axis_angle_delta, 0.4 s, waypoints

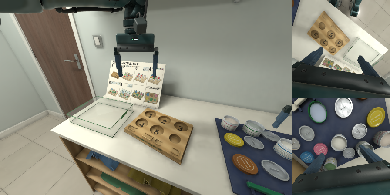R 381 -551 113, 1 0 -100, 64 77 1, 110. L 479 37 297, 0 0 -100, 0 100 0, 110. Base. Camera 120 1 402, 87 1 -49, 1 -100 0

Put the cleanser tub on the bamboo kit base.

right position: -0.8 0.1 -1.6; gripper: 8.0
base: 0.0 0.0 0.0
